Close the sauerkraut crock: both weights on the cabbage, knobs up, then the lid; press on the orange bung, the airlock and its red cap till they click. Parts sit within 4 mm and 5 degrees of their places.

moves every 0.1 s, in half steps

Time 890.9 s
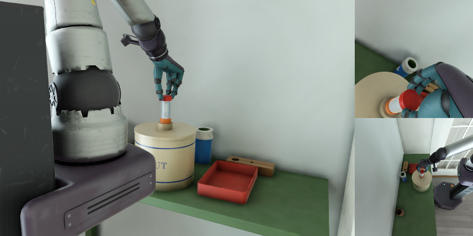C514 R492543495502600499555500583031t515523624i524569625m506569625r490543556l478542551e445443404

R500532497
R500526497
R500522497
R500508497
R499494496
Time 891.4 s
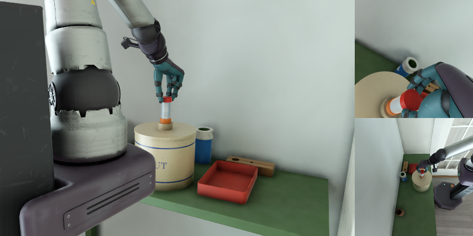C514 R492545495502600500556499583031t516523624i524568625m506569624r490543556l478542551e445444406

R499492496
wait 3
R500498497t501522494i498489497m500491497
Rt500507498i499496499m500497499
Rt500499500i500501500m500501500
Rt500497500i500503500m500503500
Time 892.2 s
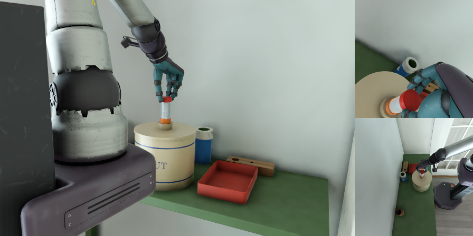C514 R492544495502600500555499583033t516522624i524570625m506570624r490543556l478542551e445443405

Rt500495500i500505500m500505500
R502496496t500484499i500517499m500517500r500500503l500499504
R502486496t500483500i500518500m500518501r500499504l500499503e496498490
R500472494t500488500m500512501r500498507l501498506e497496479
R496456480i499505500m500504500l500500503e504488452
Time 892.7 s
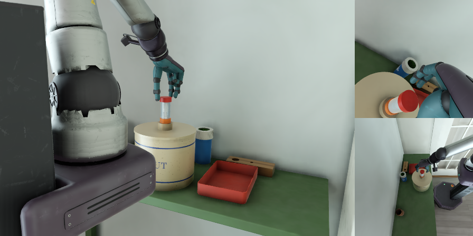C514 R492542495501600500555499583069t516504624i524589625m506589625r490541560l478540555e445443404

R490446464r499501503l500500503e515482426
R488454452t499500500r500500502l500500502
R488468452r500500502
R489482457500500503500e553486430
R487484458r500499501l500500501e599486422
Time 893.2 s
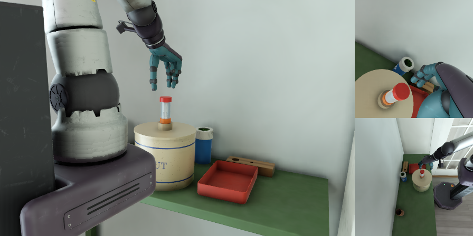C514 R490534488501600500555499583071t515504624i523590625m506589625r490541565l478540558e450440390

R489490459r500499501e643490421
R490492461e648500430
R488490449l501499501e646514424
R481480429500500500500e628526403
R477474422e590528396
